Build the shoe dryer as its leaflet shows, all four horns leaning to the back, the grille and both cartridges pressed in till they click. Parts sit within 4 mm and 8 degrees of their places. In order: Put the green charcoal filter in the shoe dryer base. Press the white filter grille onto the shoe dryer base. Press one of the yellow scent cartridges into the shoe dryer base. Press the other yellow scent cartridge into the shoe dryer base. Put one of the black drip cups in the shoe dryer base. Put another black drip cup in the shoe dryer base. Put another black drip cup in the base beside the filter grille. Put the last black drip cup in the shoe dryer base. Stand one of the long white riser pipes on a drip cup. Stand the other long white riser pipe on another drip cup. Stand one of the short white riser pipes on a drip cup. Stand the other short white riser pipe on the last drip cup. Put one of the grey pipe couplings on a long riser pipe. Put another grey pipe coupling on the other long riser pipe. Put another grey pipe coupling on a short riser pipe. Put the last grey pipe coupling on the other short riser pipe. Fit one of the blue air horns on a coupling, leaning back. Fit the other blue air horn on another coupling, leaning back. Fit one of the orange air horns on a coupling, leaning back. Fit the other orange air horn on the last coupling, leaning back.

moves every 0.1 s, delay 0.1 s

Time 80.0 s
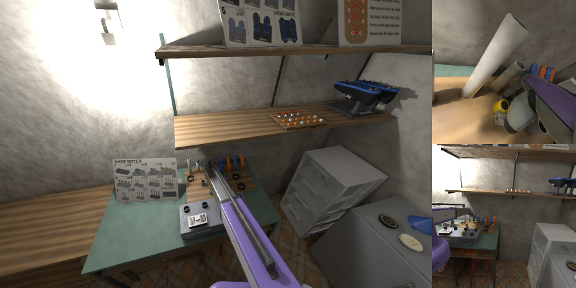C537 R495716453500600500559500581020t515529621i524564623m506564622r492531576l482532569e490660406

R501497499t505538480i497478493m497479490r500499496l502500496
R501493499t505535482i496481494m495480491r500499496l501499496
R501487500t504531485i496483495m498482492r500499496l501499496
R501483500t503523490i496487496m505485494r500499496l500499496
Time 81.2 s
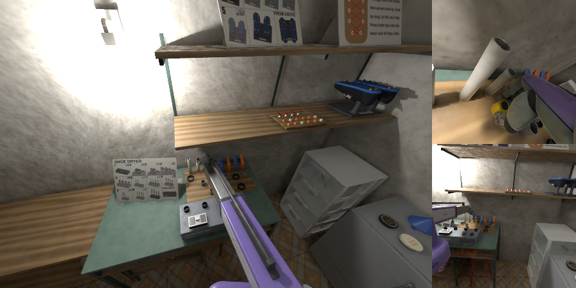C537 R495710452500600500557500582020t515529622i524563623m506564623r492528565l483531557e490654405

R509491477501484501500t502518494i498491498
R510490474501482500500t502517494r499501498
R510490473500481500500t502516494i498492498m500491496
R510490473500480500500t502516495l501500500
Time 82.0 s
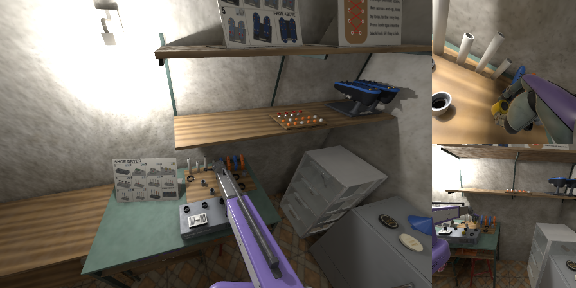C537 R503703432500600500507500600020t515528622i524562623m506564623r492529564l483531556e509648381

R512491473499481500500
R512490472499481501500t503520493
R512490472499480501500
R512491472500480500500
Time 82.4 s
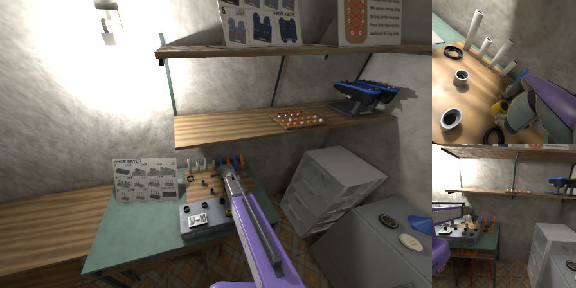C537 R507699421500600500480500598020t515528622i523562623m507564623r492529564l482531557e520644371

R512491473500480500500
R512491473499480501500
R512491473499480501500
R512492473499480500500
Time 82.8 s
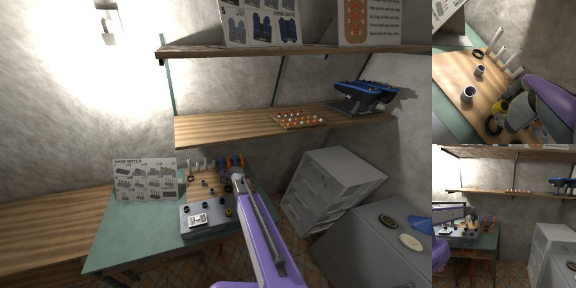C537 R515698408500600500454500589020t515528622i523562623m507564623r492529564l482531557e533643361

R512492473499481500500
R512493474499481500500
R512493474499480500500
R512493475499480500500
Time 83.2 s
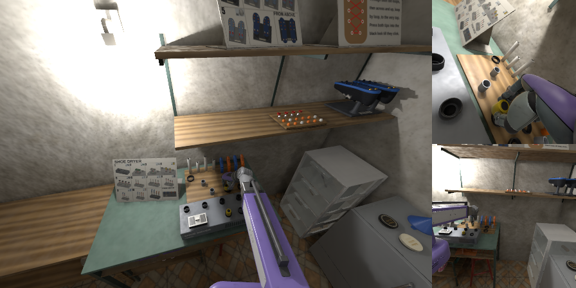C537 R519695399500600501434500575020t515528622i523562623m507564623r492529564l482531557e541640355

R512494475499480501500
R513494476499480501500
R513494475499480500500
R512495476499480500500
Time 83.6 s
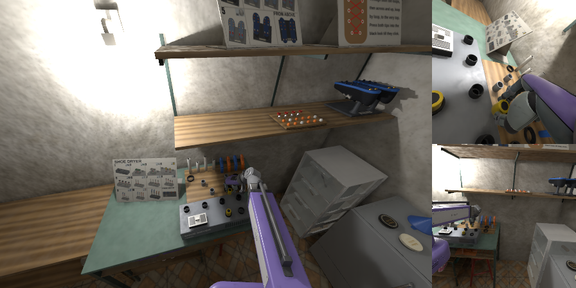C537 R524692387499600501413499550020t515528622i523562623m507564623r492529564l482531557e549638352

R513497477499481500500
R514498477498481500500
R515498477498480499500
R515500477499480499500
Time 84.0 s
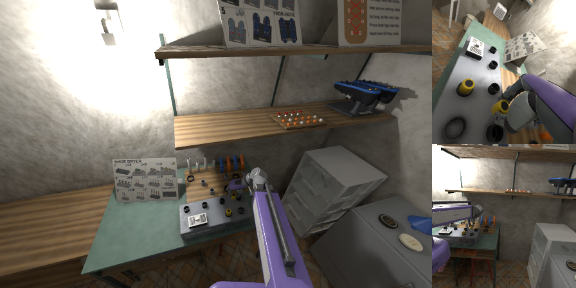C537 R529691377499600501403499524020t515528622i523562623m507564623r492529564l482531557e554637349

R515502478499480500500
R516503478498480500500
R516505478498480499500
R515506480499482499500
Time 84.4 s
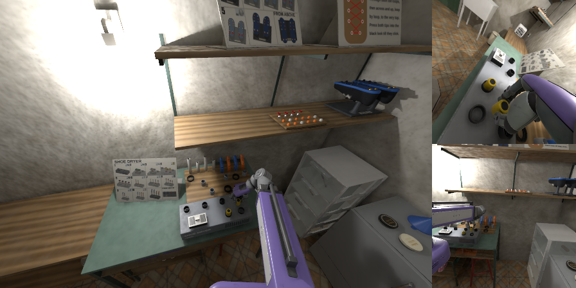C537 R535692368499600501400499496020t515528622i523562623m507564623r492529564l482531557e559637349

R513506483499485499500
R510505488499490499500
R505503494499495499500
hold
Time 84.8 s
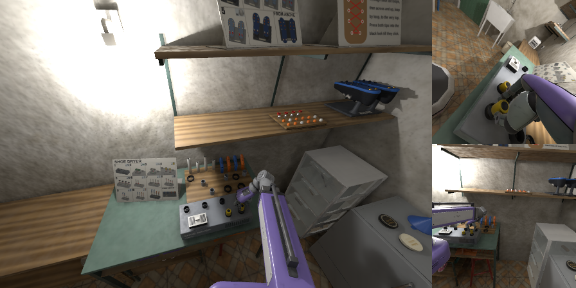C537 R540694362500600501403500477020t515528622i523562623m507564623r492529564l482531557e562639348

hold
R500502499499500500500
R499505499
R499507499
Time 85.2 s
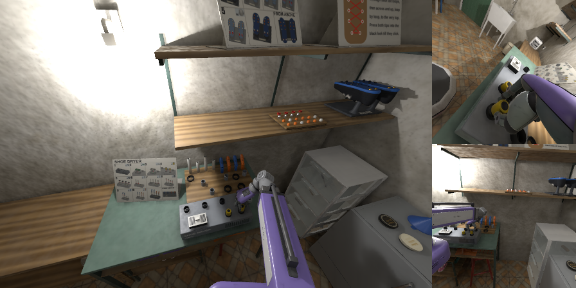C537 R540695362500600499403500477020t515528622i523562623m507564623r492529564l482531557e562640348

R500508499
R501507500
R501508500
R500509500
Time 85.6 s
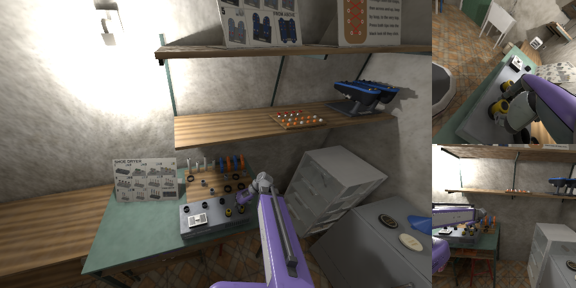C537 R539697362500600499403500477020t515528622i523562623m507563623r492529564l482531557e561642348

R500510500
R500512500t502521493m499490496
R501512500t502523492i499489497m499489496
R501510500t502525491i499488497m499488496
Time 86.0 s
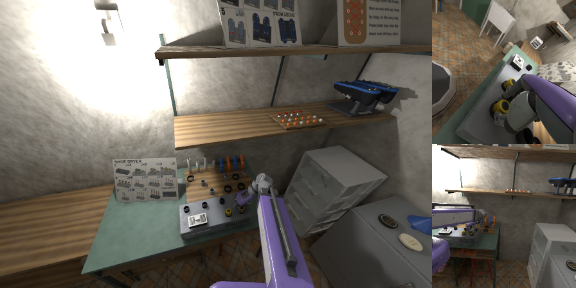C537 R539700362500600500403500477020t515527621i523562623m506562622r492529564l482531557e561644349

R501510500t503526490i498488496m500488495
R501510500t503528489i498487496m500487495
R501511500
Rt504533485i497484495m499484493
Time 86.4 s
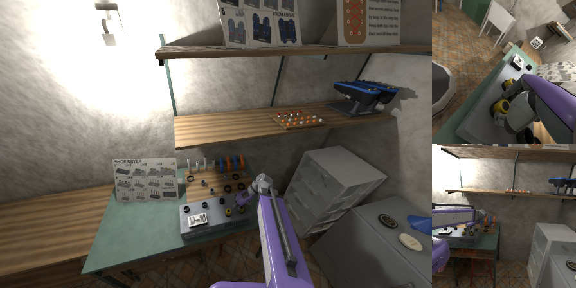C537 R539700363500600500403500477019t515528621i523561622m505562621r492529564l482531557e561645349

Rt504536483i497483494m499483492
R501506500m499483493
R501501500t504535484
R501498500
R500495500t504532486i497485495m501484493
R500495500t504529488i497487496m501485494
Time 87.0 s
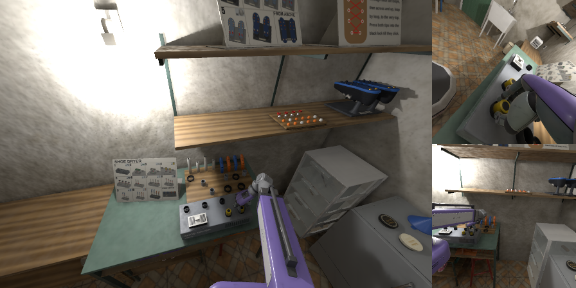C537 R539700362500600499403500477018t515528621i525561622m504562622r492529564l482531557e561644348

Rt503525490i497489497m501487494
Rt502521492i497491497m500489495
Rt501518494i497492498m500490496
Rt501513496i498494498m500493497r500500499l501500500
R501498499t500505499i500498500m500497499
R501500499t500501500i501500500m500501500r499500500l500500501
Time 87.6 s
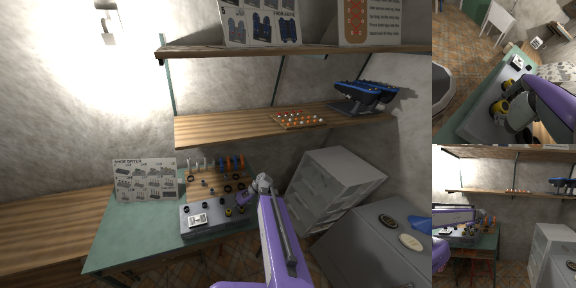C537 R539702359500600499403500478020t515528622i524562623m506563623r492529564l482531557e561646345

Rt500500499i501500500r499500500l500500501
Ri500501500m500501500r500501500
Rt500500499r500500499
Rt500498500i500503500m500503500r500500499
Rt500494500i500507499m500507499r500500503l501500504
Rt500493501i500509500m500510500r500499506l500500504
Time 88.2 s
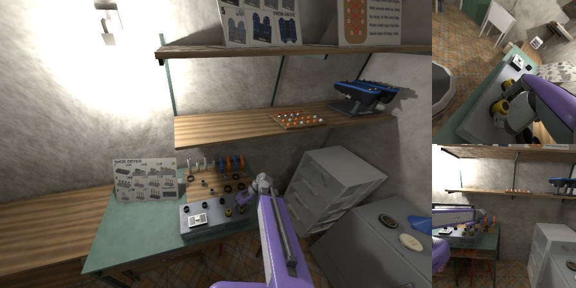C537 R539699362500600499403500477024t515526621i525564623m506566623r492529564l482531557e561644348

Rt500496501i499507500m500506500r500501509l500501509
Ri499504500l500501505
R500497499t500499500i499503500m500501500r500503507l500501508
R500491499t500496500i500506500m500505500l500501506
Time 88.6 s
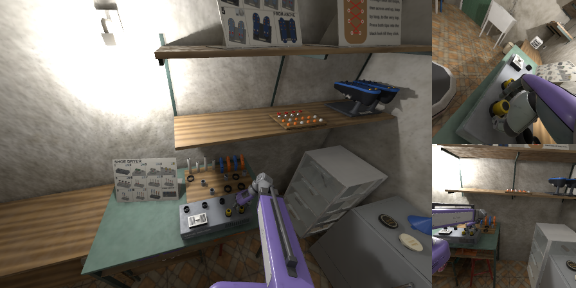C537 R539699362500600499403500477039t515520622i524573623m506574623r492529573l482531564e561644348

R500484501t500493500i500509500m500508500
R501479503500501500500t500490500i500511500m500510500
R501480509500502500500t500489500i500511500m500511500r499500501
R502487517500505500500t500488500i500511499m500511500
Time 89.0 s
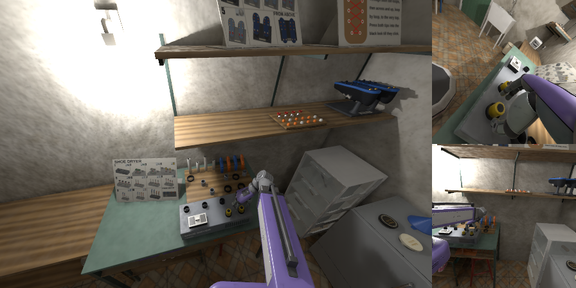C537 R539695362500600499403500477050t515515622i524580623m506580623r492532577l482532570e561639349

R502495528500508500500t500491500i500508499m500509500
R503503539500510500500
R504509548501512500500
R506514551501514500500
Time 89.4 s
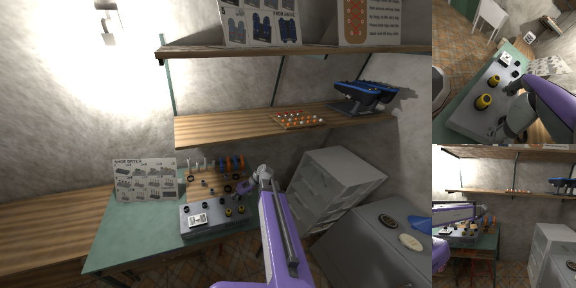C537 R540691371500600499401500485076t515502622i524593622m506593623r491531578l482532570e563637357

R507517550501514500500
R509521549501513500500
R511525546502513500500
R513528544502513500500
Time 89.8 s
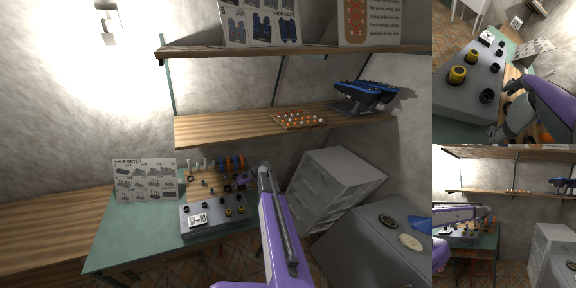C537 R543701392500600499400500507078t515501622i524594622m506594623r491531578l482532570e566646370

R514529541501512500500
R513527536501510500500
R510523529501509500500
R507516520502506500500
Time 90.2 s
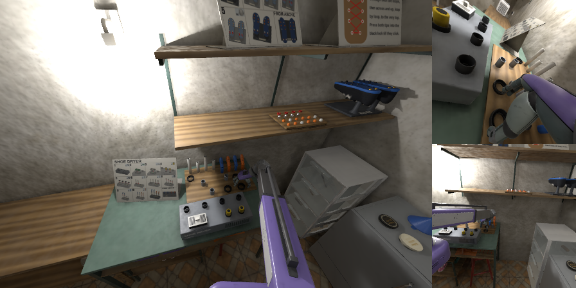C537 R548713409500600499403500523078t515501622i524594622m506594623r491531578l482532570e572657383

R505509512501504500500
R503504505
hold
hold
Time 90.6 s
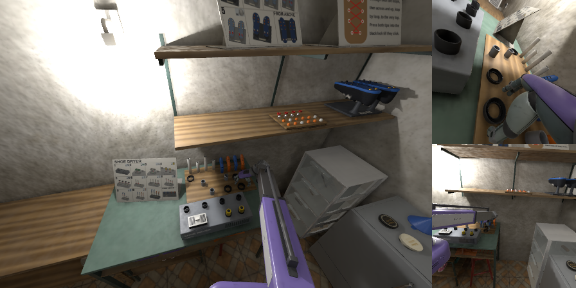C537 R545718418500600499404500528078t515501622i524594622m506594623r491531578l482532570e568661391

hold
R500499499
hold
R499499499
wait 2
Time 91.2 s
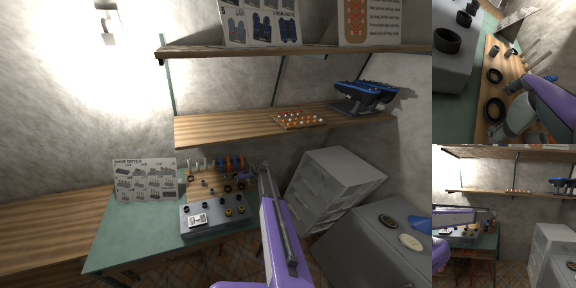C537 R550718416500600500405500530078t515501622i524594622m506594623r491531578l482532570e573661387

hold
R501504499501500500500t500503500i500497501m500497500
R502510499t500507500i500493501m500494500
R501513499t500510500i500490501m500491500
R501512499t500510500i500494501m500490500
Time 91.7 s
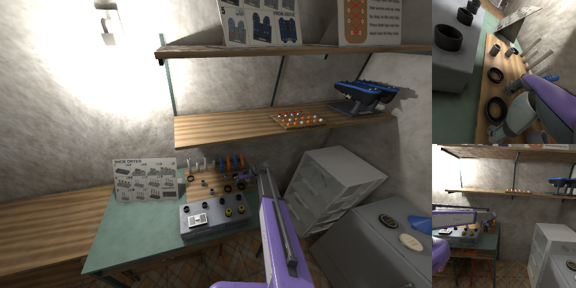C537 R550719416500600500405500530075t515502622i524592622m506593623r491532578l482532570e573663387

R500507499i500495500m500495500
Rt500499500m500496500
R500500499t500498500i500499500
Rt499500500i500499500
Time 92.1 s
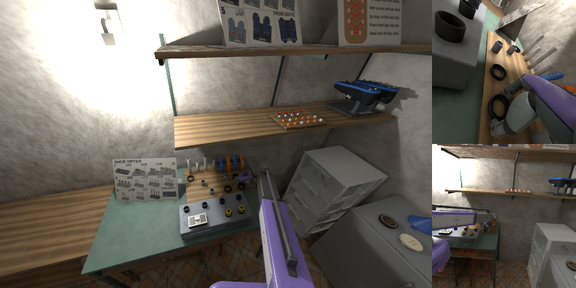C537 R545724418500600501404500528055t515513622i524583623m506583623r491531578l482532570e568666390

Rt500507499i499497500m500495499r500500499
Rt501525495i499487499m500487497r501499496l501500498
R501498499t500499500i500501500m501500500r500500499l501500501
R501494499t501511499i500498500m500494499r500499499l501500500
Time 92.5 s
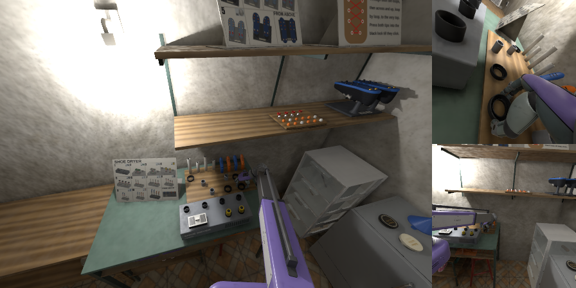C537 R551724416500600501405500530051t515514622i523580623m506580623r491531578l482532570e573666387

R500489499t502521496i499492500m500489498r500499496l501500497
R500485499r500499496l502499496
R500484499t501516497i499493500m500490498r500499496l502499496
R501488500t500511498i500495500m500492499r500499496l502500496
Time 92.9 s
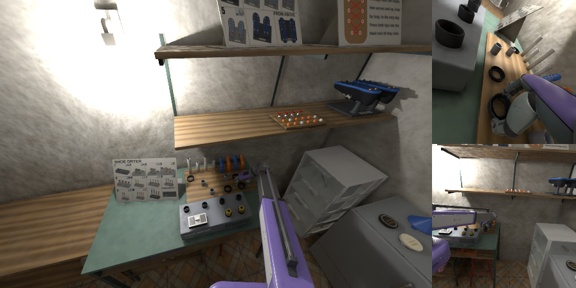C537 R551720415500600501405500530050t515515622i524581623m506580623r491530575l482531566e573663387

Rt500509499i500496500m500494499r500499496l501499496
Rt500508499i500497500r500499496l501499496
Rt500507499i499498500m500495499r500499496l500500497
R499498498t500505499i499499499m500496499r500499496
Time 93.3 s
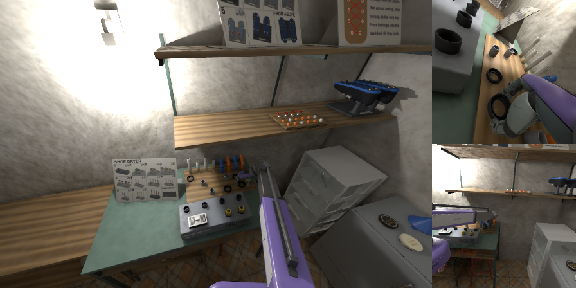C537 R551717416500600501405500530051t515514622i524581623m506580623r492529571l484530561e573661387

R497491493t500503500m500497500r500500497l500501500
R494482486i500499500r500501499l500501503
R491472478t500502500i500500501m500498500r500501501l500500504
R489465472r500501502l500500505
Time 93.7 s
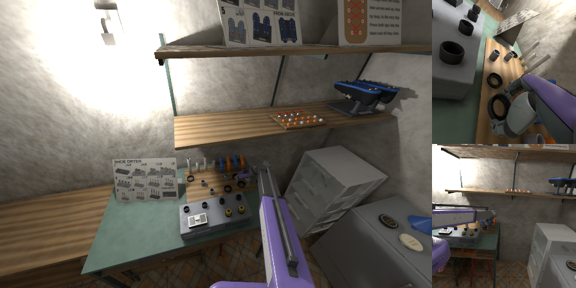C537 R543713415500600501404500528053t515513622i523582623m506581623r492529569l483531560e567658387

R488463467r500501503l500500505
R488466463t500504499m500497499l500501504
R489474462499500500500t500509499i500497500m500494499l501501502
R491482463t501514497i500494499m500492498r500499496l501500498
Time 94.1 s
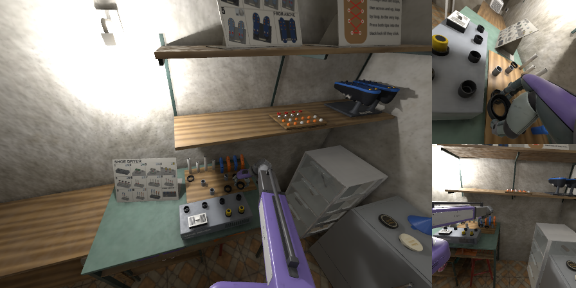C537 R544700400500600501405500530053t515513622i523582624m506581623r492530573l482531565e567645371

R492493464t501517497i500492499m500490498l501500496
R492501466
R494506472t500512498i499495500m500493499r500499496l501500496
R496506481t500509499i499498500m500495499r500499496l501500496
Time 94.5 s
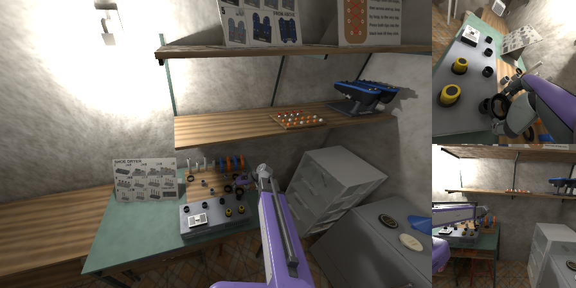C537 R539694387500600501404500529050t515515622i524581623m506580623r492529569l483531561e563639359

R498503490t500506499i499499500m500496499r500499496
Rt500504499i500499500m500497499r499500497l501500500
Rt500503500i500499500m500497500r499501500l500500503
Rt500502500i501500500r499501503l500500505
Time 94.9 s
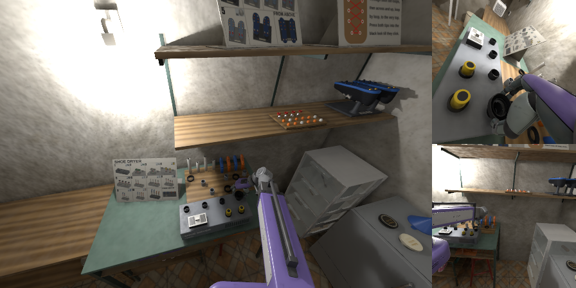C537 R538695383500600500404500529052t515514622i523582623m506581623r492528566l483531558e562640354

Rt500501500m500497500r500501504l500500506
R501501500m500498500r500501504l500501506
R501503500i499501500r500501503l500501505
R501506500r500501503l500501504
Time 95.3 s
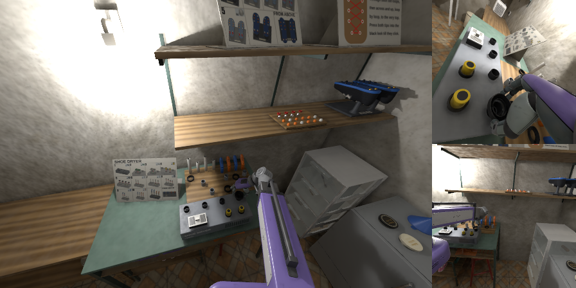C537 R539695383500600500404500529053t515513622i524582623m506581623r492530571l483531563e562640354

R501508500t500501500l500501503
R501510499r500500502
R501510499l501500502
R501509499
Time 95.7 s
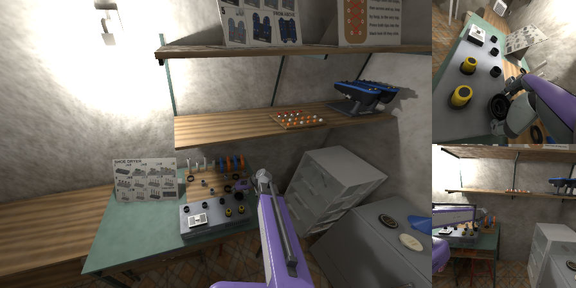C537 R539699383500600500404500529054t515513622i523583623m506581623r492531575l482532567e562643355

R501507500
R501504499l500500501
hold
hold
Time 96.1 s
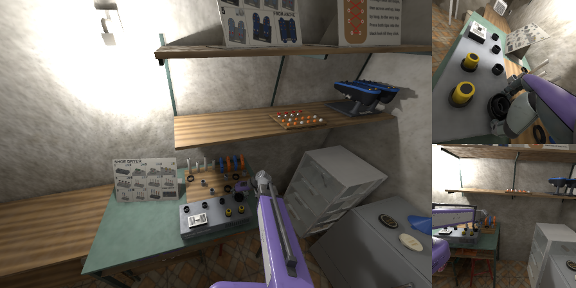C537 R539702383500600500404500529054t515513622i523583623m506581623r492531576l482531568e562646355

hold
R500500500m500499500
Rt500499500m500499500
Ri500501500m500501500
R501500499t500499500
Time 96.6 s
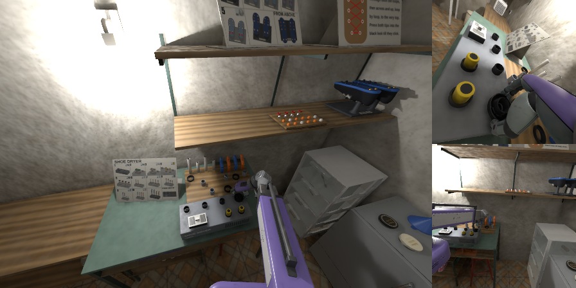C537 R539702384500600500404500529054t515513622i523583623m506581623r492531576l482531568e562646355

Rt500499500i500502500m500502500
Rt500498500i500502500m500502500
Rt500495500i500505500m500505500
Rt500495500m500506500r500500501l500501501
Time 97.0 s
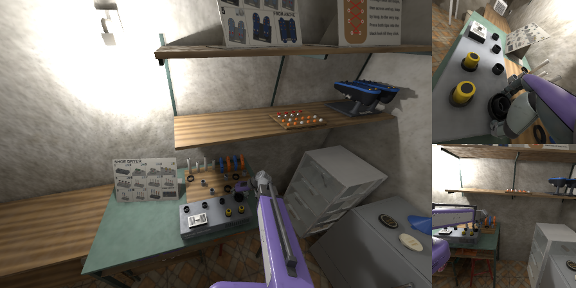C537 R539702383500600500404500529058t515511622i523585623m506583623r492531576l482531568e562646355

Rr500501502l500501502
R500497500t500499500i501500500m500502500
R500491500t500496500i500503500m500504500
R501485501t500494500i500505499m500506500r499500500l500500501
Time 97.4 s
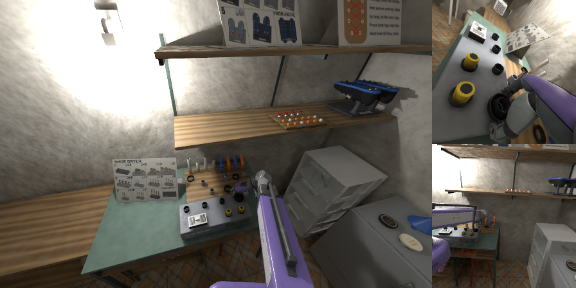C537 R539702384500600500404500529067t515507622i524589623m506589623r492531578l482532570e562646355

R502483507
R503486516
R505495529
R506505539
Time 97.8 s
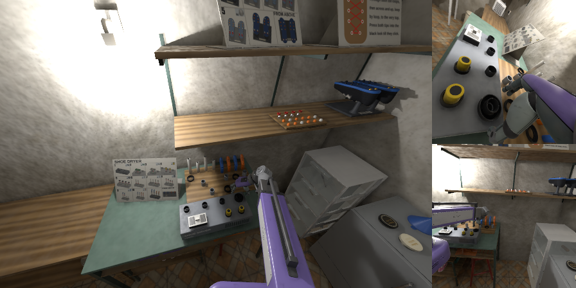C537 R540696388500600500404500529078t515501622i524594622m506594623r491531578l481532570e563641358

R508512548
R508515552
R508516552
R508517552
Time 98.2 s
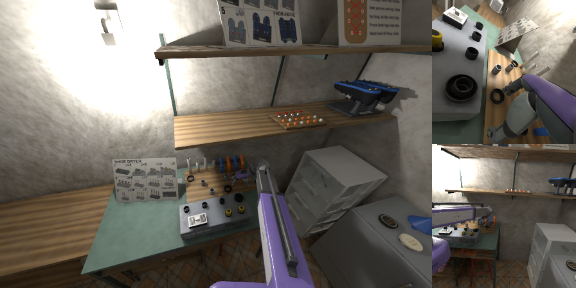C537 R543704406500600499404500530078t515501622i524594622m506594623r491531578l481532570e566648374

R507518552501501500500
R505518551
R501518547
R496517541501500500500
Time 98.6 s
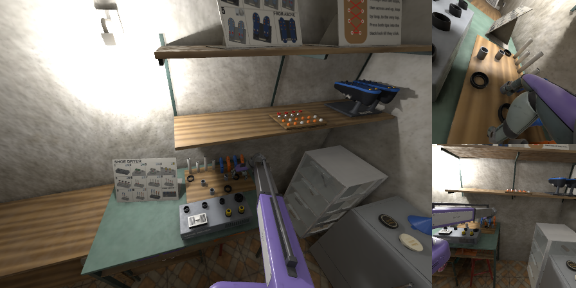C537 R540712430500600499404500528078t515501622i523594622m506594623r491531578l481532570e564655399

R493514529
R493510518501499500500
R495504507
hold
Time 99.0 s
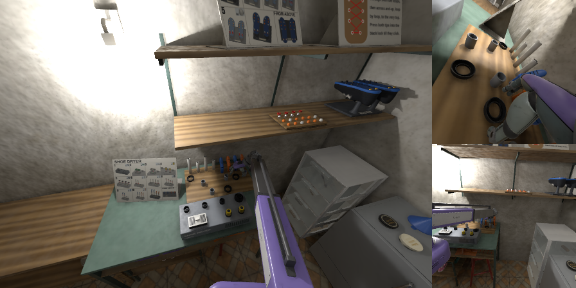C537 R537718441500600500404500527078t515501622i523594622m506594623r491531578l481532570e562661413

R500499499
hold
R501500499t500502500i500498501m500499500
R501505499500501500500t500506500i500495501m500496500
